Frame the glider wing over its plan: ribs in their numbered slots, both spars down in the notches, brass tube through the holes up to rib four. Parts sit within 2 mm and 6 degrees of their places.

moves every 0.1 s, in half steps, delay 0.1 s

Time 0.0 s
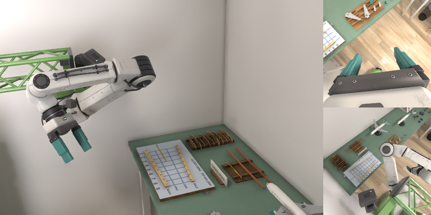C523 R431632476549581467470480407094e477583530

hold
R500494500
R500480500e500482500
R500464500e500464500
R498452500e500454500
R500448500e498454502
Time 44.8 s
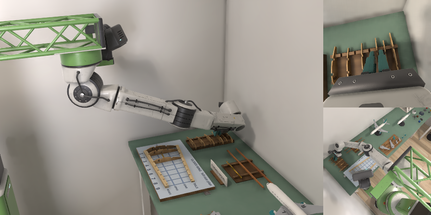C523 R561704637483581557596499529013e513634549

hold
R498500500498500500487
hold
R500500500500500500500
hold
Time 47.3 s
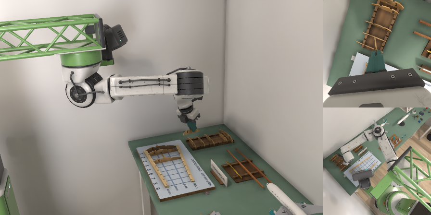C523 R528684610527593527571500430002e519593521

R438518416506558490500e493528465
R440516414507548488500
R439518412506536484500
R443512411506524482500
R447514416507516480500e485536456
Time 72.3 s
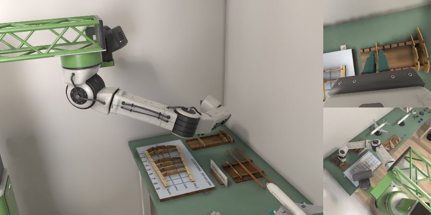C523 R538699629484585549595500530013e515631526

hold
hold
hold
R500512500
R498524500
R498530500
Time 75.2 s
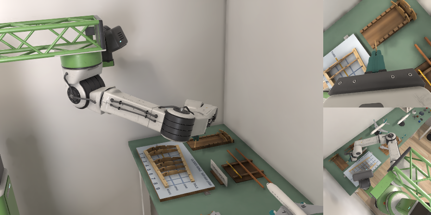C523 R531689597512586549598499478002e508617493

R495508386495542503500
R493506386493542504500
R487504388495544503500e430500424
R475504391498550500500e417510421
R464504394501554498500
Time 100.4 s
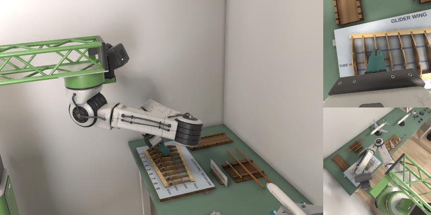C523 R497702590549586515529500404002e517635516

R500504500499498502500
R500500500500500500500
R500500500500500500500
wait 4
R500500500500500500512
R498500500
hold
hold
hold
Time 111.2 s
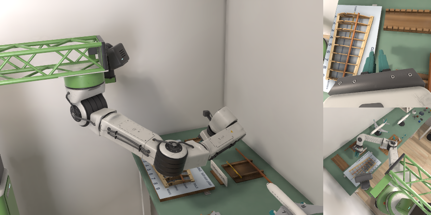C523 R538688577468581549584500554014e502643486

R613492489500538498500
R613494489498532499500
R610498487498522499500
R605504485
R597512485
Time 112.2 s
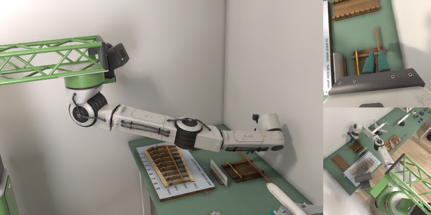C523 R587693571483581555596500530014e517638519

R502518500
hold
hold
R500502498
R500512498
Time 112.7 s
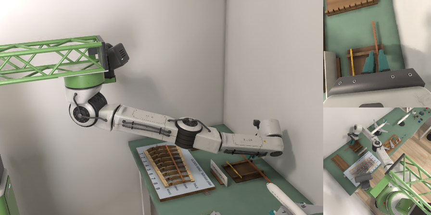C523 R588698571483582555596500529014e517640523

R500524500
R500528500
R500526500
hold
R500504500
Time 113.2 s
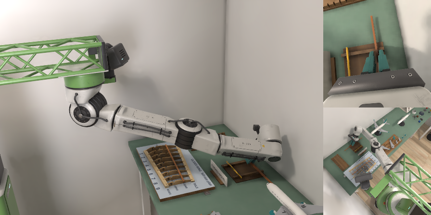C523 R588704571483582555596500529014e517643526

hold
R498500500500500500486
hold
hold
hold
hold
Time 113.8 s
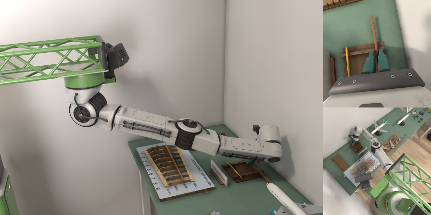C523 R588704571483582555596500529014e517643526

hold
hold
hold
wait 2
R500472500
R496446501
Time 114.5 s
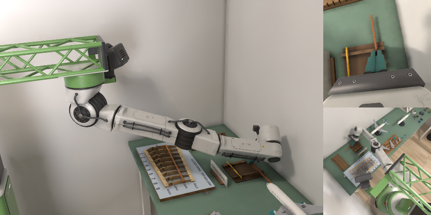C523 R588704571483582555596500529005e517643526

R480432501
R462432503
R444442506
R420464509
R402482512502496501500
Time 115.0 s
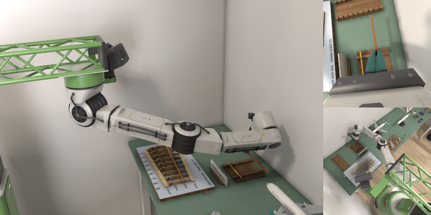C523 R580689572484582555596499529005e514638507

R391494510502488501500
R387498509502480501500
R383500508500472502500
R383500508500464502500
R382500506500458502500
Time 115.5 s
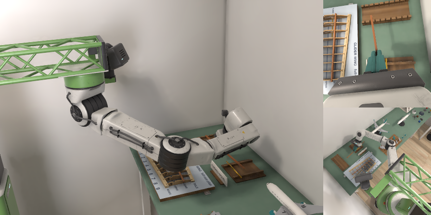C523 R552687574477582553591499541005e504642488

R384500504500458502500
R383500502501466504500
R386500503501480504500
R388500505502500501500
R390500504502520501500
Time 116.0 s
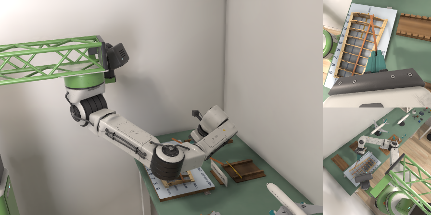C523 R521687575461581544575500566005e498645481

R394500503500542502500
R402510503500552502500
R420530503502548501500
R443546504502536501500
R472548503500518502500
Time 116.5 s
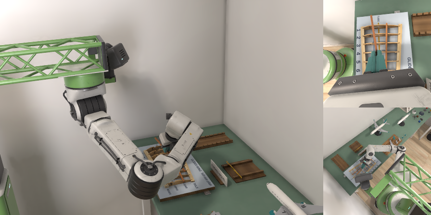C523 R494690576479581555593499537005e479652467

R492540502
R500522500
hold
hold
hold
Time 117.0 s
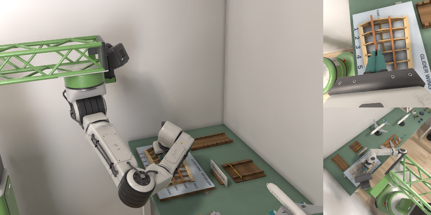C523 R491698577482580557596500530005e474656466

R500502500
R500506500
R500508500
R500510500
R500510500
R500510500
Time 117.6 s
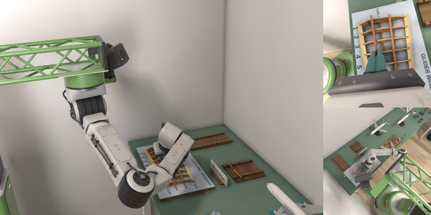C523 R491700577482580557596500530005e474657466

R500508500
hold
R500500500
hold
hold
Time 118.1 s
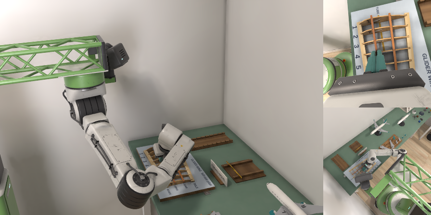C523 R491701577482580557596500530005e473657466

hold
hold
hold
R500500500500500500510
R500500500500500500509
hold
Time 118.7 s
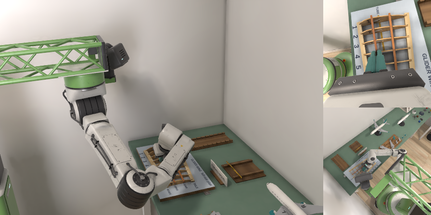C523 R491701577482580557596500530005e473658466

hold
hold
hold
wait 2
R500496500
R500490500e500490500
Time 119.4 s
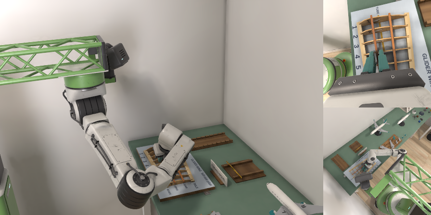C523 R491701577482580557596500530014e473658466

R500480500e500478500
R500468500e498468500
R500460500e500460500
R500450500e502454500
R498446500e504450499
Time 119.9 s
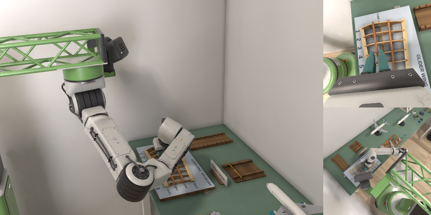C523 R491693577482580557596500530014e473651466

R498448500e502452500
R500454500e500456500
R500456500e500458500
R500458500e500458500
R500456500e500456500
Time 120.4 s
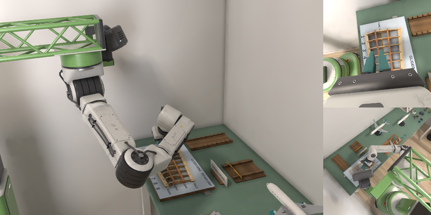C523 R491679577482580557596500530014e474638466

R500456500e500456500
R500456500e500456500
R500458500e500458500
R500458500e500458500
R498460500e498460500
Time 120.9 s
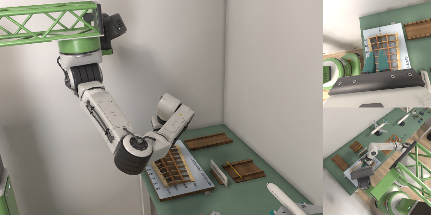C523 R491668577482580557596500530014e474626466

R498456500e498458500
R500456500e500456500
R500456500e500456498
R500460500e500458500
R500466500e496462501
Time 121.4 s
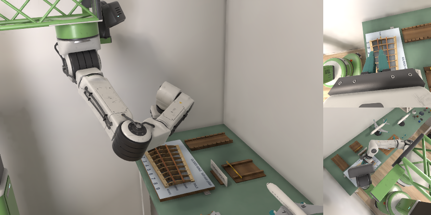C523 R491656577482580557596500530014e474615466

R500476500e496470501
R500486500
hold
R500498500
hold
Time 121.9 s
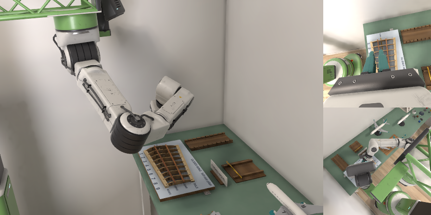C523 R491652577482580557596500530014e474609466

hold
R515500503495510497500
R534508506489522497500
R556538509481534497500
R570566510475546498500
R576574506473554498500e540520546
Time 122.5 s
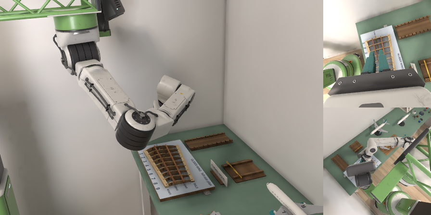C523 R498656578492585552599500515014e478607468

R574568500473560500500e533528550
R566556494476564504500
R559546490479566505500
R554538485481566507500
R549532482483566508500
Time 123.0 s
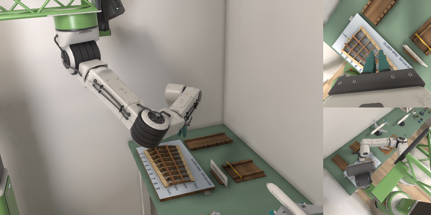C523 R516673577512595529592500461014e487613481

R545528481486566510500
R540524480488566511500
R538522480491566513500
R536520481491566515500e506526534
R536518481493566514500
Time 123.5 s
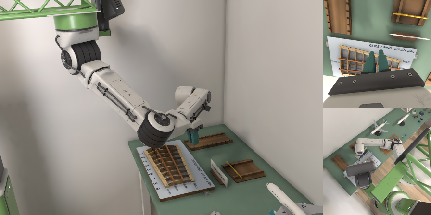C523 R528680572514599509552500415014e491619490

R535516483495566514500
R535514485497566515500
R536514487500566516500
R539510491502566516500
R540508494502564516500
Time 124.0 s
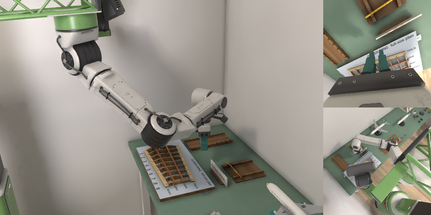C523 R538685568501600500493500400014e492624499

R541506500506564515500
R542504504508566515500
R546498509510566514500
R546496513512564514500
R549496517515564513500
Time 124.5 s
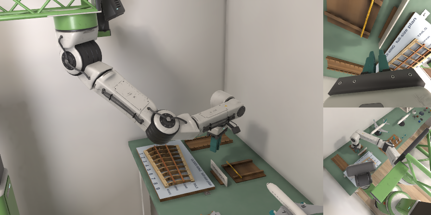C523 R550686569488599510436500423014e496625507

R550502519517562510500
R546530518515556509500
R537558516512546505500
R521564509509526502500
R509550502504510499500
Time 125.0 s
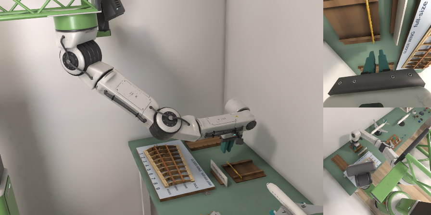C523 R562692573488595529406499466014e497627515

R502528500
R500510500
R500500500
hold
R500500500
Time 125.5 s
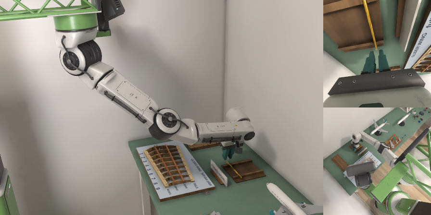C523 R563699573490594531404500471014e497628517

R500512500
R500524500
R498528500
R498524500
R498514500
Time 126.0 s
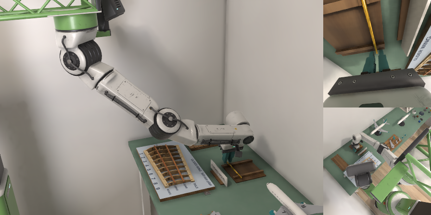C523 R563704573490594531404500471014e497629519

hold
hold
R500500500500500498486
hold
hold
hold
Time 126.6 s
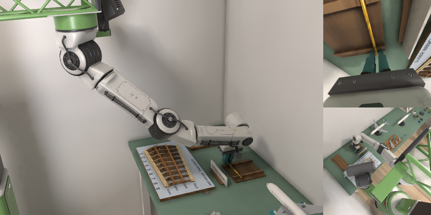C523 R563706573491595531404500471014e497629519

hold
hold
hold
hold
R500474500
R495450503
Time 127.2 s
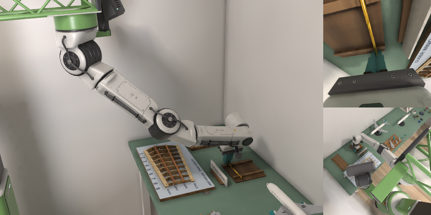C523 R563705574491595531404500471005e497629519

R479432513e486506475
R459430526
R438448540
R422470550
R413486556
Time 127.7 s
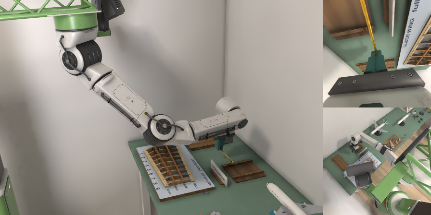C523 R553690580491595531404501471005e492632513

R412492554
R412498554
R410502555
R410504553
R410506553
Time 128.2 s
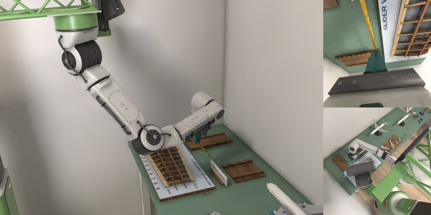C523 R529689595491595531404501471005e482641514

R412506552
R411502550
R409494549
R409486549500500502500
R411478549
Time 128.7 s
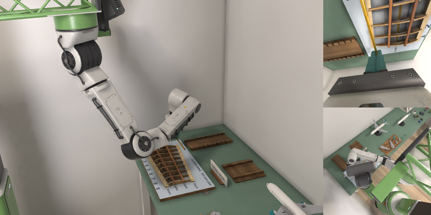C523 R505689609491595531404500471005e472649519

R412478546
R419498540
R432522535
R460536522
R483538508e474512504
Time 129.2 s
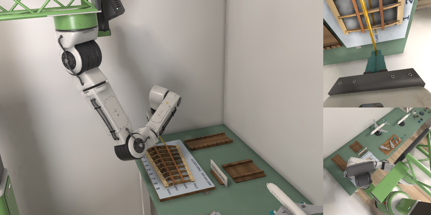C523 R484689620490595531404500471005e464654525

R498524500
R500508500
hold
hold
R493500522
R485500549
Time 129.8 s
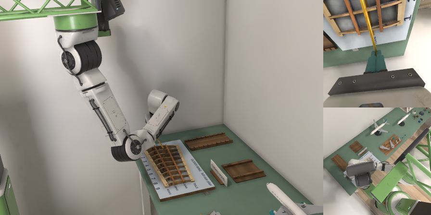C523 R483694620490595531404500471005e461655525

R475502574e534490554
R475506584e553478557
R480522569e534484547
R487540540e505496528
R496548515e490506509
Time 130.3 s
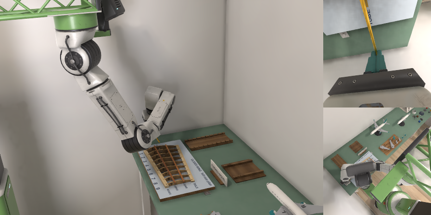C523 R478696638490595530404500470005e469652539

R501544504
R502526500
R500508498
hold
hold
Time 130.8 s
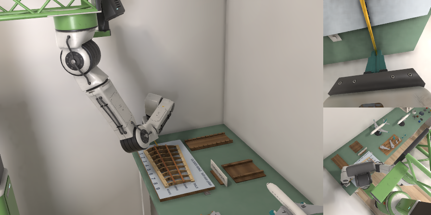C523 R477705640490595531404500471005e467654540

hold
R501498496
R502498491
R503498489
R503498489
hold
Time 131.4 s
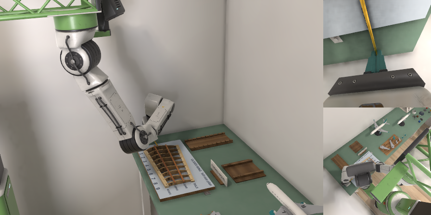C523 R478704638490594531404500471005e466654538

hold
hold
hold
R505500486
R508500473
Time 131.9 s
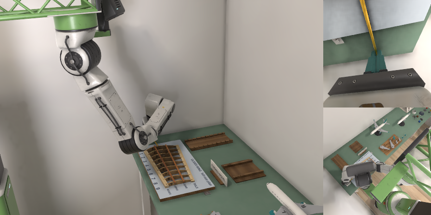C523 R478704637490595531404500471005e466654538

R510498467
R508498467
R508498467
R510500467
R510500467
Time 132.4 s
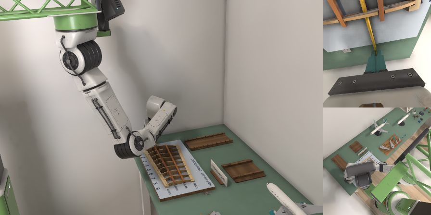C523 R481704628490594531404500471005e463655531

R510500467
R510500467
R510500467
R510500467
R510498467
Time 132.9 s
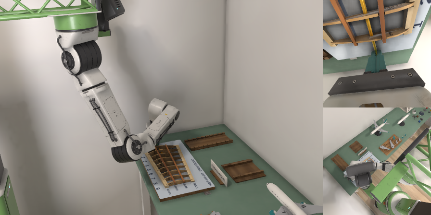C523 R483704619490594531404500471005e461655523

R511498469
R510500473
R504500483
R501500494
hold
